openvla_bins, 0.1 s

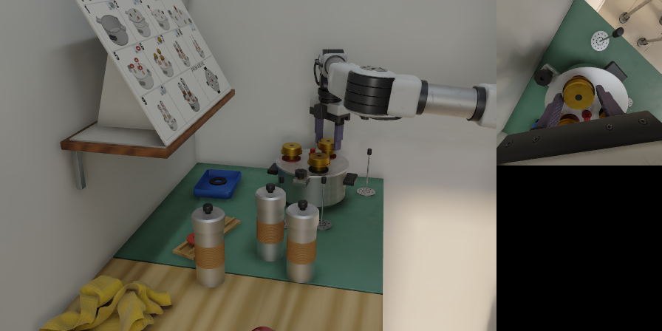R 222 -65 1419, 1 92 39, 58 31 -75, 61. Base. Camera 633, -1 -92 -38

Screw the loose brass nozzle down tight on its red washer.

128 128 128 128 86 111 142 128 128 128
